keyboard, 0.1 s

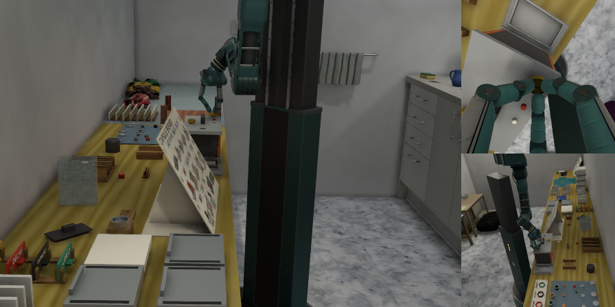R -52 427 2128, 0 100 0, 100 0 2, 12, tips 0 -15 152, 12 7 152, -13 7 152. Base. Camera 620, 1 27 96, 100 -3 0

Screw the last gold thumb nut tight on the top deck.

> f2 e10 z2 index 1 0 0
